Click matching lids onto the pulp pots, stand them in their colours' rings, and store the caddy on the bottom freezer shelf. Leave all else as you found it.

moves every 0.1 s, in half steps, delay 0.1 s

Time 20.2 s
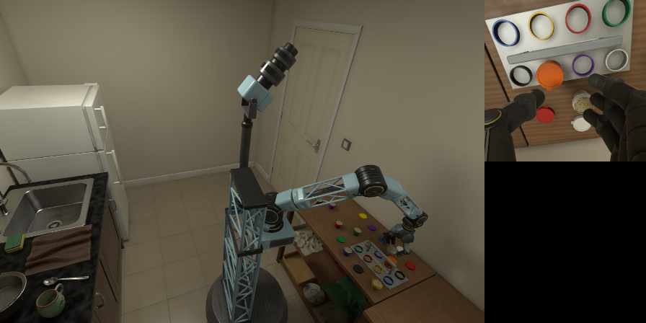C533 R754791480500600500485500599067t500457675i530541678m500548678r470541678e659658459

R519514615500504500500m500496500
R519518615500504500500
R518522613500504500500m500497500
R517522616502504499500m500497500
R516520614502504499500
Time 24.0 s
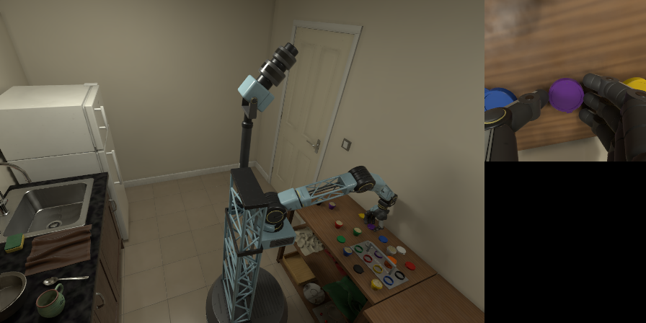C533 R763816546500600500492500600051t500464676i530534678m500538679r470534678e676686502

R438460556m500493499
R422470570i500498500r500498500
R419474571t500505499
R418476570
R419480571e469458532
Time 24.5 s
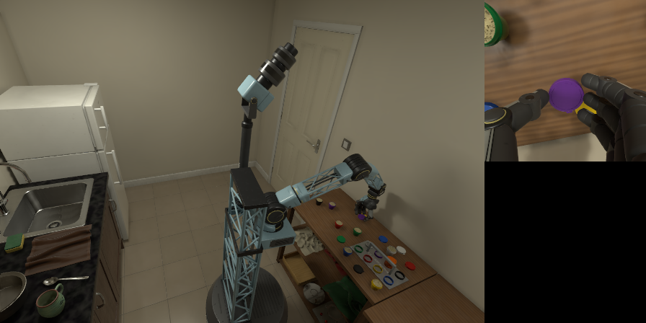C533 R746806561500600500492500600050t500464676i530531678m500538678r470531678e668671508

R419480571e469462532
R419478571e466462536
R419476571e462462538
R417478572e463466539
R420478569e464470537
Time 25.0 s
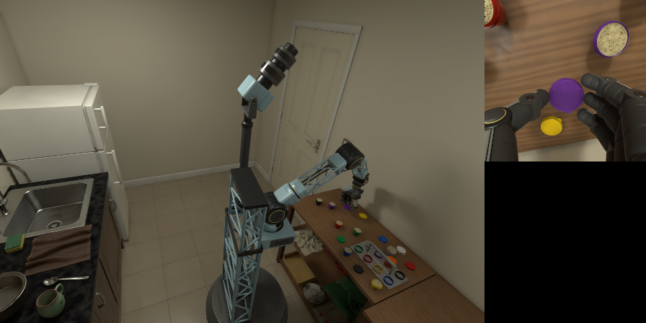C533 R725801579500600500492500600050t500464676i530531678m500538679r470531678e658660517

R425480566e466474536
R439484553e473482528
R456488538
R478494519
hold
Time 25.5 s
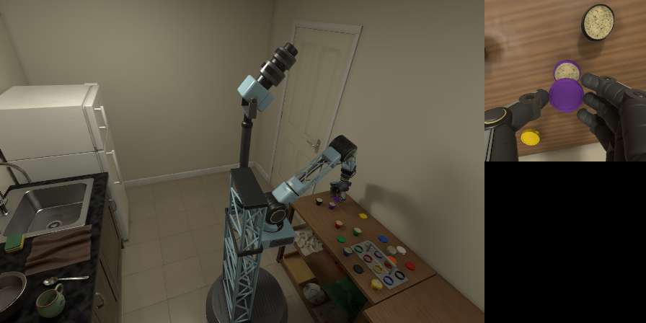C533 R708797593500600500492500600050t500464676i530531678m500538679r470531678e650654526

R500500500
hold
R497502499
R491514495
R481528493
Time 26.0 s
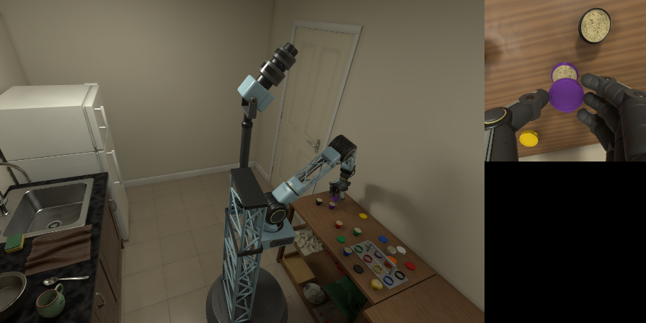C533 R708797594500600500492500600050t500464676i530531678m500538679r470531678e650654526

R481534493
R485532496
R492528497
R497526499
R500526500
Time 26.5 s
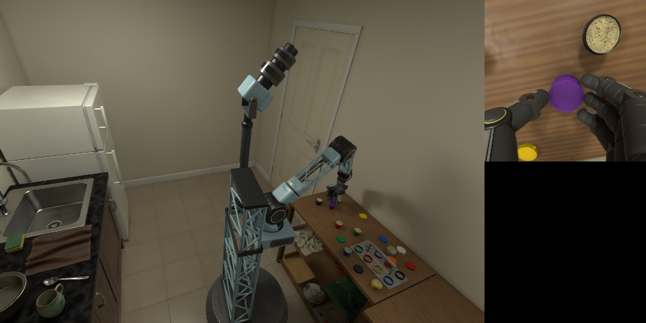C533 R704805593500600500492500600050t500464676i530531678m500538679r470531678e651656528

R500524500
R500514500
hold
hold
R499506498t500508498i500498499m500490498r500498499
Rt500519495i500492498m500484497r500492498
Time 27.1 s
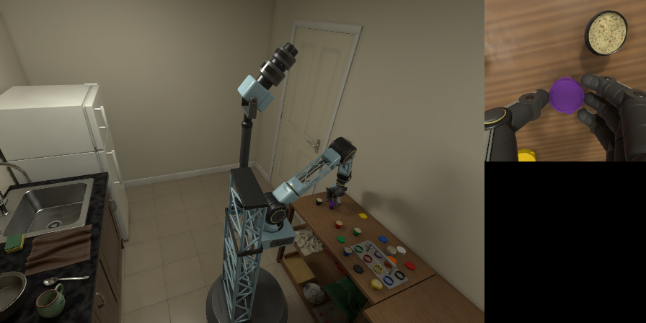C533 R704808592500600500492500600051t500464676i530531678m500538678r470531678e652658529

R501508497t500531489i500486496m500477495r500486496
Rt500535487i500485496m500474494r500485496
R499508498t500534486i500488496m500470492r500488496
Rt500533487i500489497m500469492
Rr500489497
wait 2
R500514500
R499518498
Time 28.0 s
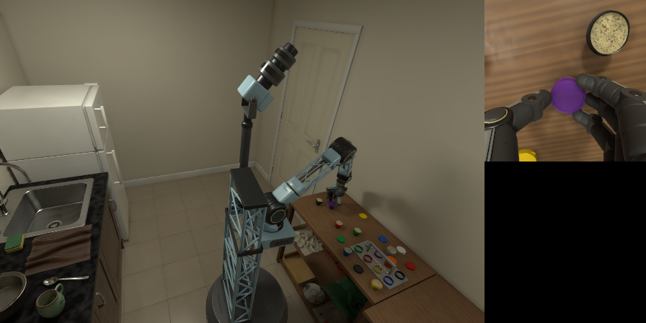C533 R704808592500600500492500600048t500468675i530523676m500540679r470524676e652658529

R499524498
R499528498t500534486m500473493
hold
hold
R498522501t500518495i500495499m500486498r500494499
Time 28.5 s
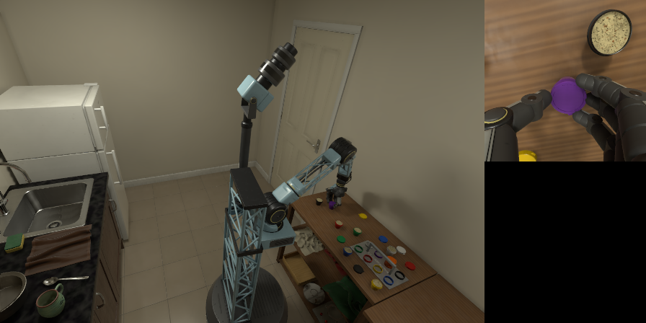C533 R705809592500600501492499600048t500468674i530523676m500540678r470524676e653658529

R498518501t500499500i500499500m500499500r500499500
R498516501i500499500m500499500r500499500
R500514500i500499500m500499500r500499500
R499510498t500499501i500505502r500504502
Rt500503500i500503501m500497499r500502501
Rt500507499i500499501m500496499r500499500
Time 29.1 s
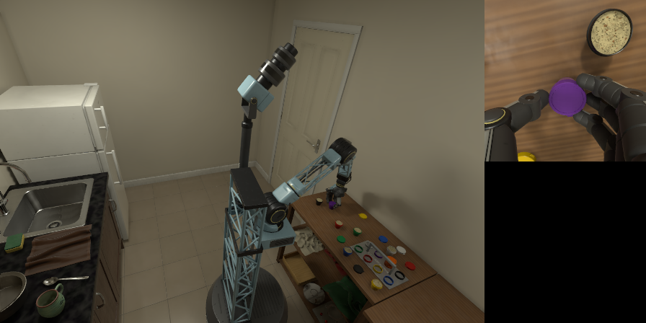C533 R705810592500600501492499600053t500465675i530525676m500541679r470525677e653659529

Rt500509498m500495499r500496499
hold
Ri500497499r500495499
R500496500m500494499
R499472498t500510498i500496499m500493499r500494499
R501444493
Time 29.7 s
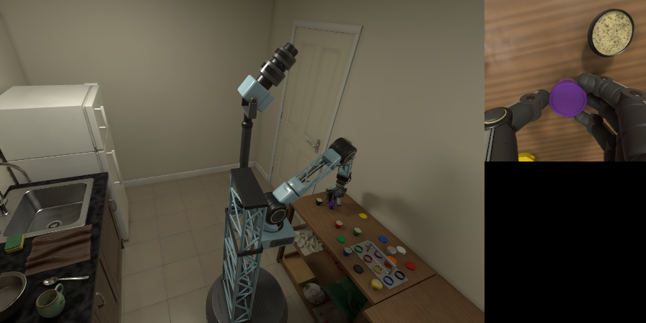C533 R704810592500600500492500600051t500466675i530526677m500540678r470525677e653659529

R512432465500502500500i500496499
R526440433t500510498m500492499
R540460406500504500500r500494498
R542476396500506500500
R542486392498506501500m500493499
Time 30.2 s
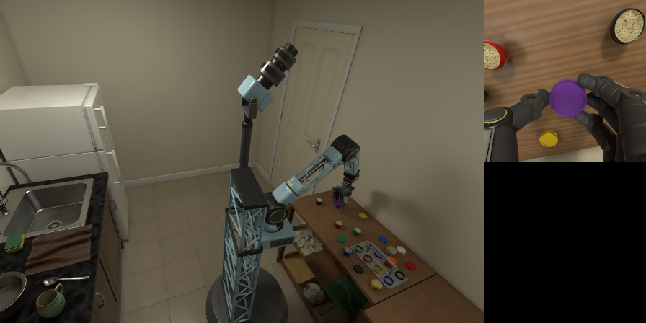C533 R709797580500600500494500600050t500466675i530526677m500540678r470525677e649649518

R544486391498506501500
R542486392500506500500
R542486392500506500500
R542486392
R542488392498504501500
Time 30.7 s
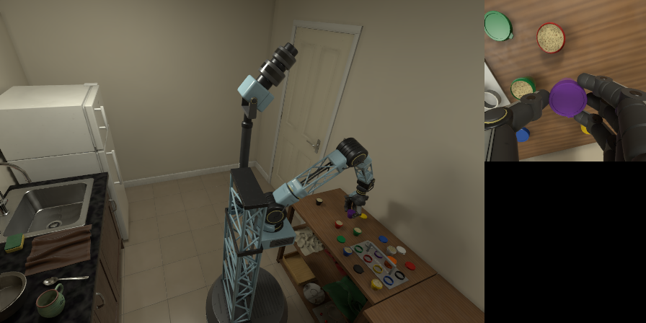C533 R721793548500600500500500600050t500466675i530525677m500540678r470525677e650646502

R542490392498506501500
R542492392500506500500
R542494392500506500500
R543494389
R544492391499504498500
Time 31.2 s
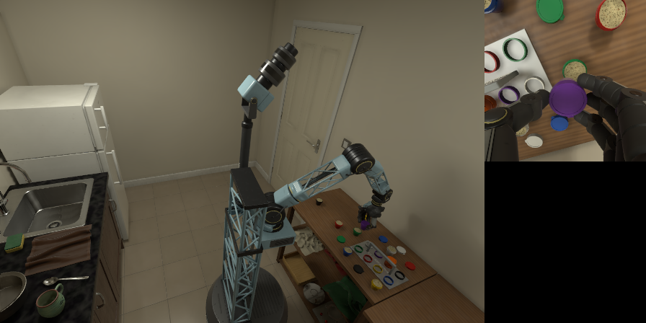C533 R732790520500600500504500600050t500466675i530525677m500540678r470525677e652646486

R542492392499506498500
R542492392500506500500
R540494397500506500500
R532494414
R523494441
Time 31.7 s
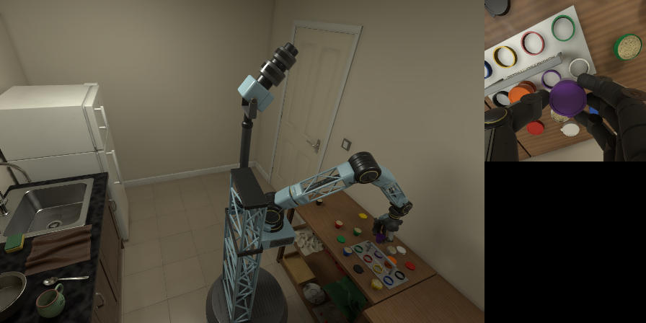C533 R743789492500600500509500600050t500466675i530525677m500540678r470525677e654649472

R511496471497502499500
R504500489
hold
R501500502500500500500
R500502500
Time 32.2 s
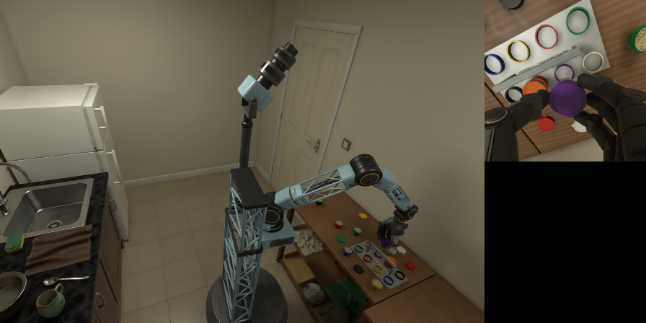C533 R746788486500600499510500600050t500466675i530525677m500540678r470525677e654650468

R498522496
R497546495
R497564495r500493497
R500568496
R498560496
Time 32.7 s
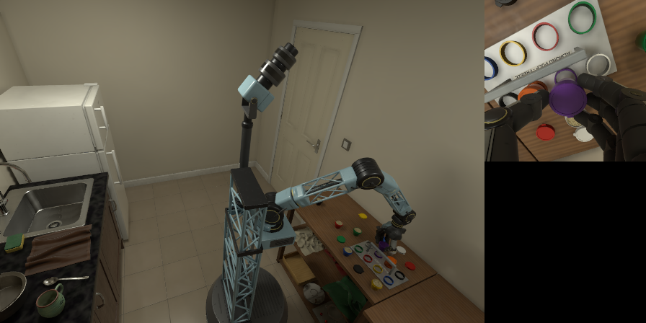C533 R745798485500600500510500600050t500466675i530525677m500540678r470524677e657654468

R499546498
R499534498
R500526500
R500516500
hold
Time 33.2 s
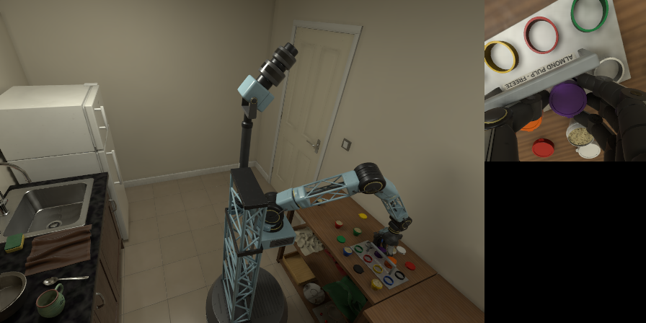C533 R745809485500600500510500600050t500466675i530525677m500540678r470524676e662660468

hold
Rt500508498i500497500m500495500r500495499
R499500503t500503500i500499500m500498500r500498500
Rt500499500i500501500m500501500r500501500
R500500504
Rt500499500i500501500m500501500r500501500
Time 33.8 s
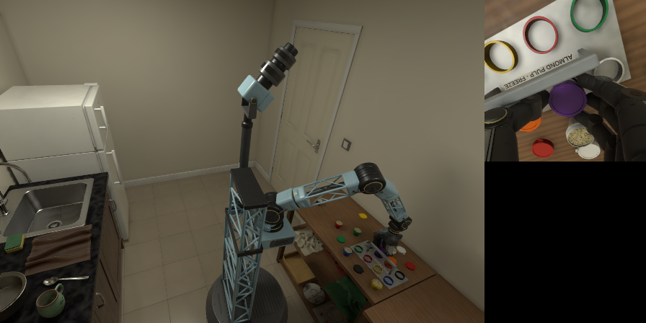C533 R745809485500600500510500600052t500465676i530526678m500540678r470525677e662661468

R500498504i500502500m500501500r500501500
R499486503t500497500i500504500m500503500r500503500
R501468502t500493500i500509500m500507500r500510500
R500436500t500492500i500513500r500513501
R507414501500496500500t500495500m500503500r500511501
